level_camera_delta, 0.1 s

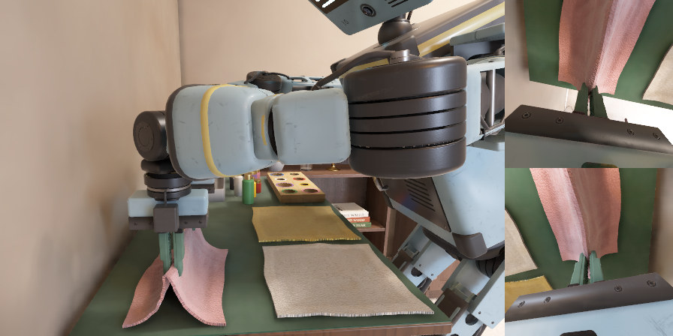R -134 255 633, -1 100 0, -100 -1 -8, 6. L -124 256 456, 0 100 0, 100 0 9, 5. Base. Camera 338, 0 21 98, 100 0 0

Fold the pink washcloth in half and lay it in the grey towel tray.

R500474500500500500501 L500474501500500500501 B500500500
